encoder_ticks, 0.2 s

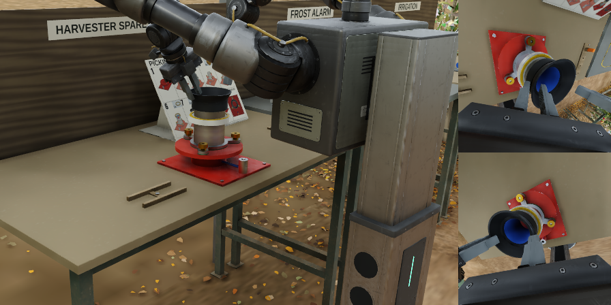R joints 118 14 -103 104 -62 24 9, 490 -22 253, 1 26 -97, -5 -96 -26, 0. L joints 120 33 -117 112 -40 24 -5, 498 103 231, -2 -49 -87, -5 -87 49, 20. Torso joints 747. Base. Camera -651 1058 565, 68 -65 -33, -68 -73 3
3391,2209,880,3226,1345,2320,2148,0,3410,2418,714,3319,1593,2326,1992,20,747,0,0,2048

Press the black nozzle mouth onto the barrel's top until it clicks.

3391,2208,879,3224,1346,2320,2147,2,3408,2419,713,3316,1593,2330,1988,20,747,0,0,2048
